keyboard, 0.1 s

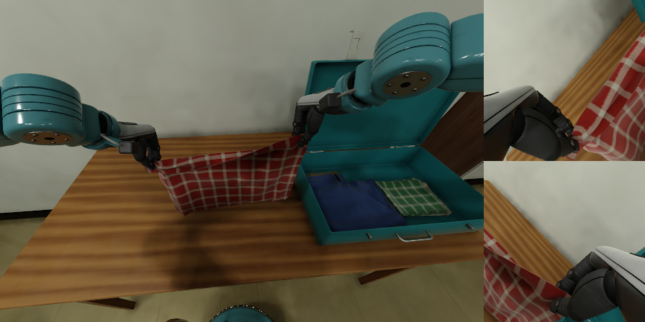R 138 254 321, -9 100 -3, -26 0 97, 0, tips 14 38 125, 23 50 125, 3 48 126. L -220 306 295, 0 100 0, -9 0 -100, 0, tips 15 -37 125, 22 -50 125, 4 -51 126. Base. Head 0 46. Camera 596, 0 72 70, 100 0 0

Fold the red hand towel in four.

-
